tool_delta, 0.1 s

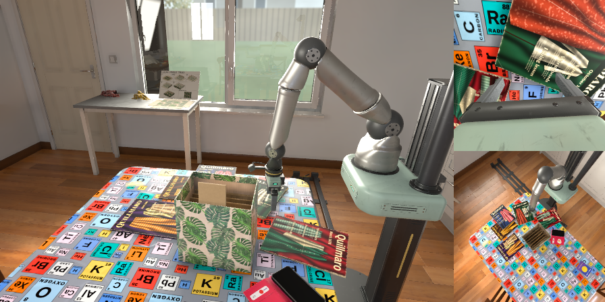R 187 643 959, 0 100 1, 1 -1 100, 110. Base. Camera 691, 0 40 91, 100 0 0

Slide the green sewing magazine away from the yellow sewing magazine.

R500500523500500500500
